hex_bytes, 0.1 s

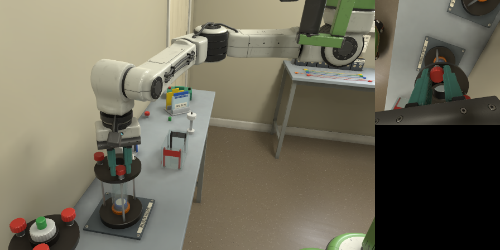R -142 416 558, 0 100 0, -94 0 -34, 24. Base. Camera 619, 2 46 89, 100 -5 0

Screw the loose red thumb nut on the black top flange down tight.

7F77FB7FF80080080094F800800800
